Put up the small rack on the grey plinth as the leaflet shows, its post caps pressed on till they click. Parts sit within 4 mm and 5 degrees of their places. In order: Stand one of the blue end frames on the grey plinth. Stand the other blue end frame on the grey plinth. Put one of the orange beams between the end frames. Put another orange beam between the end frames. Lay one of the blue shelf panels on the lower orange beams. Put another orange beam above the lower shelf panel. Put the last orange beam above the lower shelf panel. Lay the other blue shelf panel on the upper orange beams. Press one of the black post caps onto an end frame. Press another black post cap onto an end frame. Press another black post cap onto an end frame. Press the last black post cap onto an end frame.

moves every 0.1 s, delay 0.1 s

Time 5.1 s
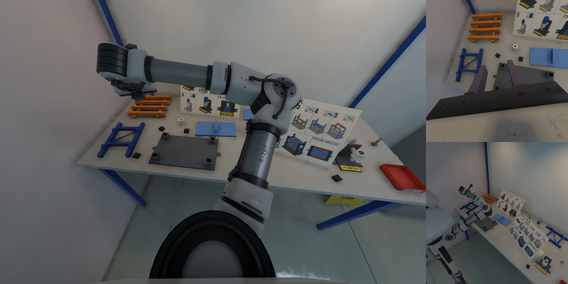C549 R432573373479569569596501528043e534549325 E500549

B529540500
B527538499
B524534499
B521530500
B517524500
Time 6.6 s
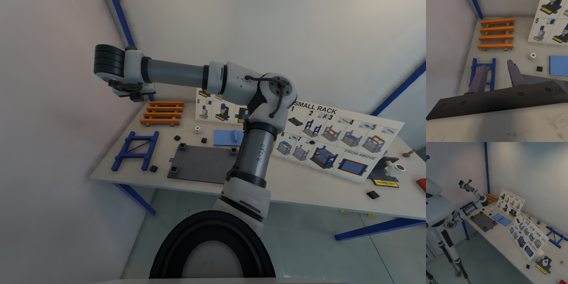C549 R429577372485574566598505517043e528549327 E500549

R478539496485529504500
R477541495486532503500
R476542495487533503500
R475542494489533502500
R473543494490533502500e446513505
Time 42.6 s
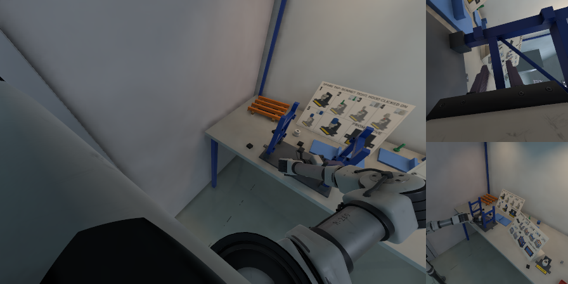C546 R640637345600499498499400500038e591574281 E534546

hold
R497500500500500501500
R485500500500500507500
R471497500501499513504
R462488498503496518500
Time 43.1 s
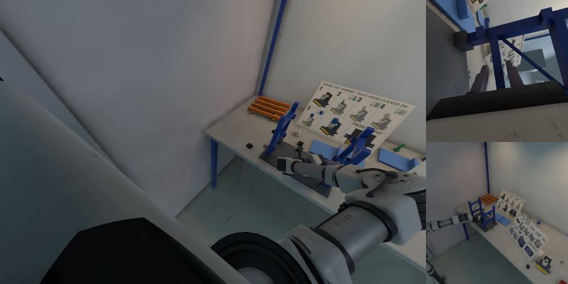C546 R633637345600508499508400499038e591571279 E534546

R459478495505492522500
R458467494507488525500
R458460494509484527500e503455435
R460455497509480527500e503472420
R464451501510476525500e503496411
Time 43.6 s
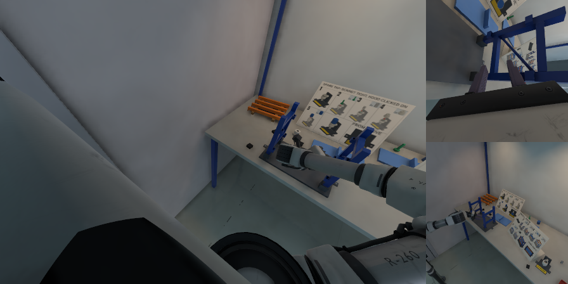C546 R612620342584548525551414496042e594552251 E534546

R471448506510472521500e497503415
R479447512510469517500
R488448518509466510500
R498451523509464502500
R510456528509464493500
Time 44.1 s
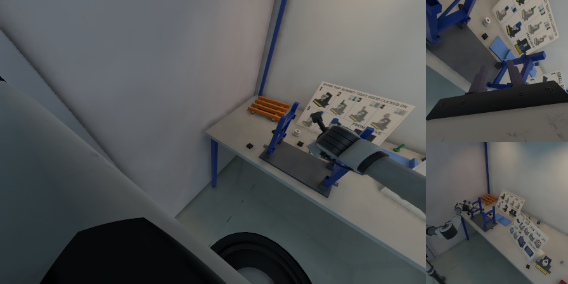C546 R603594349543558569566428520042e590552218 E534546

R520460531510467486500
R528465532512471480500
R532470532513475477500e503499511
R532477529513480476500e506503516
R528482524512486479500e509513515
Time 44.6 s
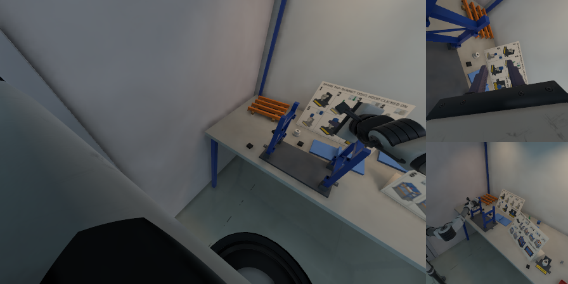C546 R615577364518533593525407528042e590552220 E534546

R518490514508493487500
hold
hold
R501499499
hold
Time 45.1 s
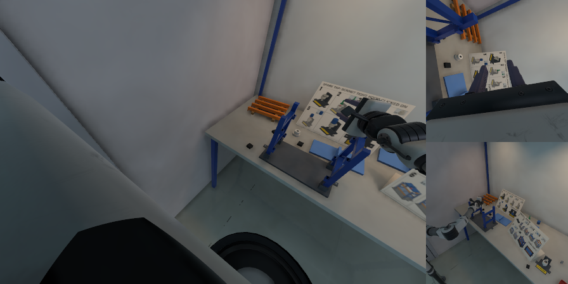C546 R619575368516524596512403523042e592555222 E534546

hold
hold
hold
hold
R500501500
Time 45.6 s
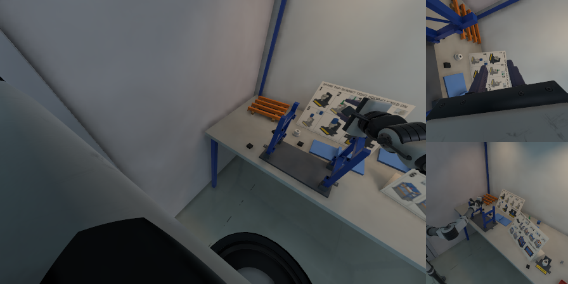C546 R620575368516524596513403522042e592555222 E534546

hold
hold
hold
B502500500
B507502500
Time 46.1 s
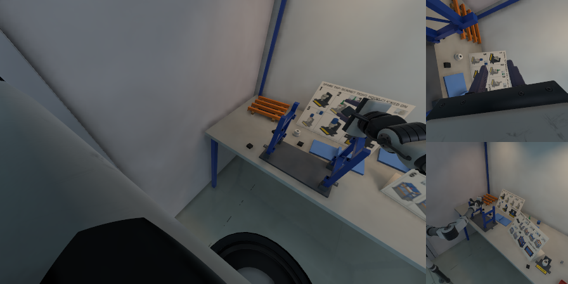C546 R620575368516524596513403522042e592555222 E534546

B515505500
B524508500
B533510499
B540513499
R501501501 B547515499
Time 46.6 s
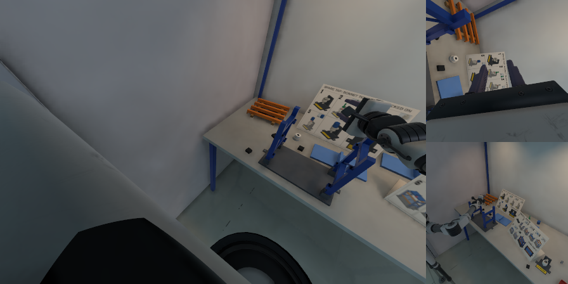C546 R620575368516524596512403522042e592555220 E534546

B553517500
B558518500
B562520499
B565521499
B568522499
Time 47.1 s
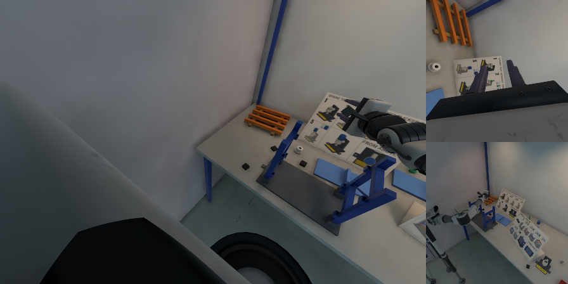C546 R620575368516524596513403522042e592555223 E534546

B570522499
B570522499
B569522499
B568521499
B566520499
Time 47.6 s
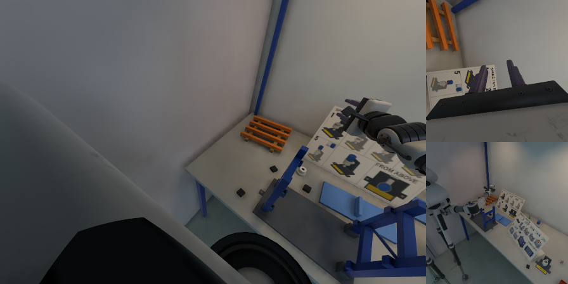C546 R620575368516524596512403523042e593555222 E534546

B562520499
B557519499
B551517499
B545514500
B538512500
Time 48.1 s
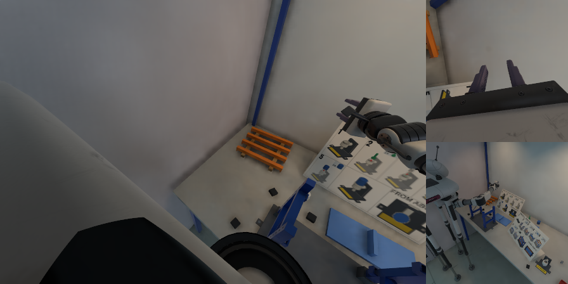C546 R620575368516524596513403523042e592555220 E534546

B531510500
B523507499
B515504500
B507502500
hold
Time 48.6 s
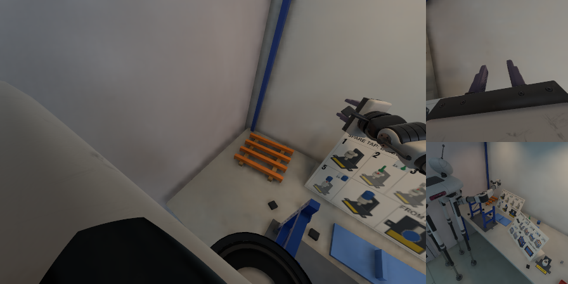C546 R620575368516524596513403523042e592555222 E534546

hold
hold
hold
hold
hold
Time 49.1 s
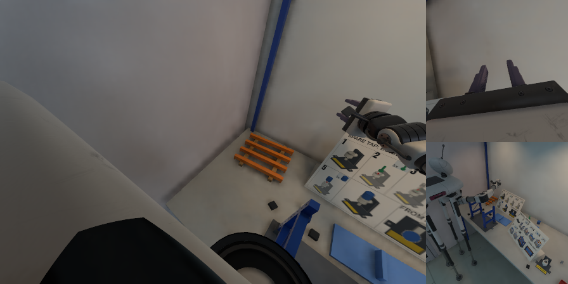C546 R620575368516524596513403523042e592555222 E534546

E498500
E485500
E459500
E425500
E392500
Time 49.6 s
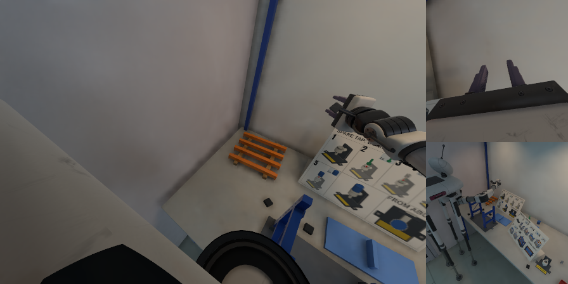C546 R600575383503524597509403524042e593555235 E527546

E369500
E359500
E363500
E381500
E412500
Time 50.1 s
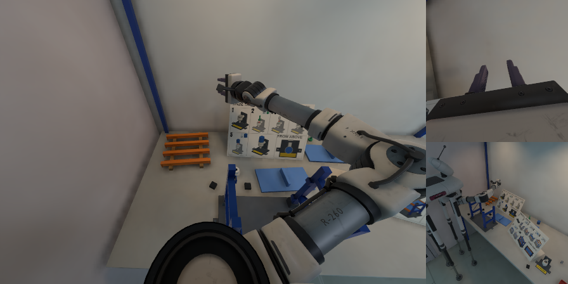C546 R480575413441524577492403524042e568555293 E487546

hold
hold
hold
hold
hold
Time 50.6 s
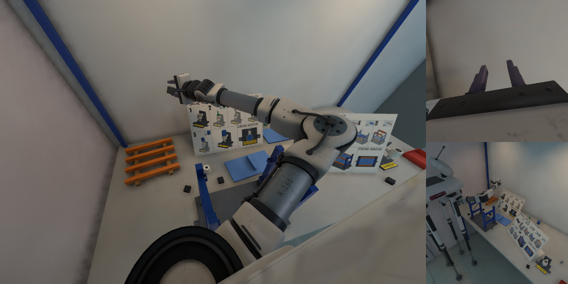C546 R448575406428524565488403523042e555555305 E477546

hold
hold
R491518494492498496500e498515508
R481536487483495493500
R473550481477492490500
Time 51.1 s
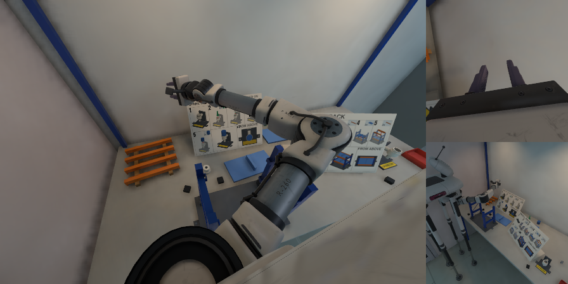C546 R446580405428532562484406530042e555558306 E477546

R472553479475492488500
R471555477474494486500
R472554477474495485500
R472553477474496483500
R472552477474497482500
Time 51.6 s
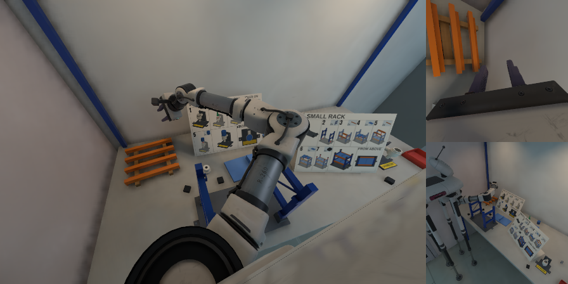C546 R431607394435569531460434563042e543562318 E477546

R472551476474499481500
R472549475475501479500
R472542475478504476500
R473532477483508473500
R479514482493512473500
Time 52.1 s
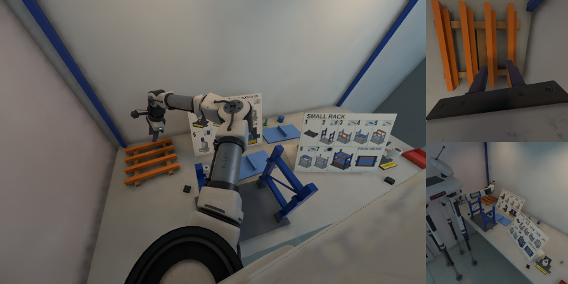C546 R415633379472596493447491584042e506562333 E477546

R485499488502514475500
R491499493506511481500
R495508496505507488500
R498510498
R499504499501501498500
